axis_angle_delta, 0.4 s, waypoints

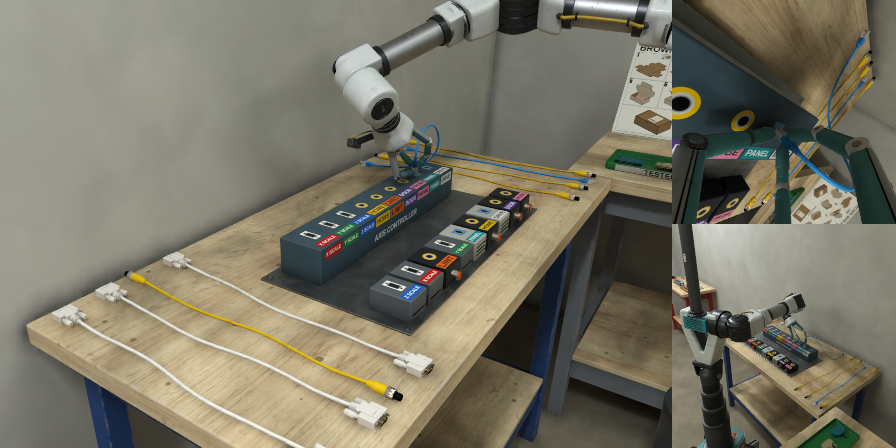R 575 -341 100, -26 -70 -66, -18 -64 75, 14, tips 0 -17 199, 11 6 202, -10 4 201. Base. Camera 534 947 532, 15 -90 -41, -99 -17 0

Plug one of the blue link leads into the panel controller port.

position: 0.0 0.0 -0.4; rotation: 0.72 0.25 0.65 0.4; gripper: 0.0; thumb: 0.0 0.0 0.0; index: -1.0 -0.2 -0.3; middle: 1.1 -0.1 -0.3
base: 0.0 0.0 0.0
